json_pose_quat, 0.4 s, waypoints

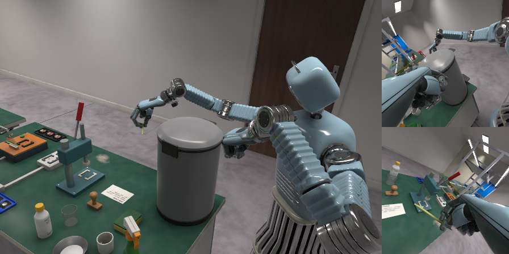R 588 -497 253, 0 0 -100, 97 -23 0, 1, tips 16 80 126, 26 97 127, 6 98 127, -10 64 58, -22 62 51. L 344 33 365, -26 8 -96, -40 90 18, 0, tips 34 -119 86, 32 -167 127, 6 -63 69, -9 -58 63, -21 -58 57. Camera 732 729 840, -27 -86 -43, -96 27 6
{"right": {"position": [0.588, -0.497, 0.253], "rotation": [0.000, -0.785, -0.619, 0.003], "gripper": 0.001, "thumb": [0.016, 0.080, 0.126], "index": [0.026, 0.097, 0.127], "middle": [0.006, 0.098, 0.127], "ring": [-0.010, 0.064, 0.058], "little": [-0.022, 0.062, 0.051]}, "left": {"position": [0.344, 0.033, 0.365], "rotation": [0.118, 0.212, -0.968, -0.066], "gripper": 0.000, "thumb": [0.034, -0.119, 0.086], "index": [0.032, -0.167, 0.127], "middle": [0.006, -0.063, 0.069], "ring": [-0.009, -0.058, 0.063], "little": [-0.021, -0.058, 0.057]}}

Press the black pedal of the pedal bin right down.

{"right": {"position": [0.566, -0.471, 0.339], "rotation": [0.002, -0.667, -0.745, 0.002], "gripper": 0.000, "thumb": [0.017, 0.088, 0.123], "index": [0.024, 0.091, 0.125], "middle": [0.006, 0.094, 0.126], "little": [-0.021, 0.062, 0.051]}, "left": {"position": [0.278, -0.020, 0.248], "rotation": [0.111, 0.011, -0.989, -0.096], "middle": [0.006, -0.062, 0.069], "ring": [-0.009, -0.058, 0.064]}}
